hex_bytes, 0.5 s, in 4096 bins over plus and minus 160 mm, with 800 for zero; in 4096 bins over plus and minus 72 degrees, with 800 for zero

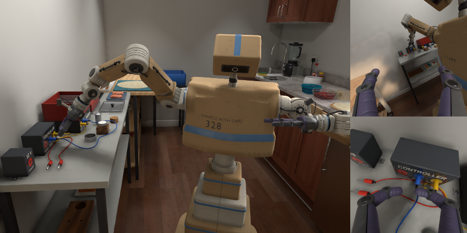R -492 446 989, -59 78 -19, -33 -2 94, 23, tips 0 -20 130, 0 20 130. L 356 310 833, -98 7 17, 18 27 95, 126, tips 0 75 146, 0 -74 147. Base. Camera 525, 1 34 94, 100 -3 0

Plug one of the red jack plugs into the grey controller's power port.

7FF6877C394184163ED18800800800800800800800800800800800800000800800800800800800800800800
